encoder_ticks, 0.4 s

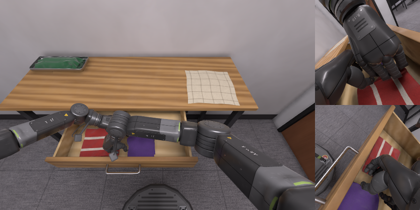R joints 53 -6 -84 78 -128 72 171, 318 170 742, 1 -31 -95, 0 95 -31, 28, tips 15 25 124, 21 68 125, 4 68 125, -13 69 122, -28 71 109. L joints 50 52 -80 83 -47 50 86, 397 170 742, -4 -33 -94, -2 94 -33, 28, tips 15 -25 124, 21 -69 125, 4 -68 125, -12 -69 121, -28 -71 109. Torso joints 296. Base. Head 0 50. Camera 87 3 1379, 61 0 -79, 0 -100 0
2648,1977,1088,2934,590,2863,3999,28,15,25,124,21,68,125,4,68,125,-13,69,122,-28,71,109,2615,2636,1143,2989,1511,2615,3025,28,15,-25,124,21,-69,125,4,-68,125,-12,-69,121,-28,-71,109,296,0,0,2048,2048,2616

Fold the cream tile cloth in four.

2671,2025,1141,3040,623,2840,4014,28,15,25,124,21,69,125,4,69,125,-13,69,121,-28,71,109,2756,2684,1078,3106,1379,2621,3238,28,15,-25,124,21,-69,125,4,-68,125,-12,-68,121,-28,-71,109,296,0,0,2048,2049,2616
